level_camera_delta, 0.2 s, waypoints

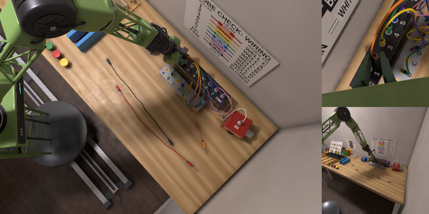R 87 1088 410, 59 80 -7, -12 0 -99, 24. Camera 1188, -3 99 17, 100 3 0

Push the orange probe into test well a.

R486476502500500500500
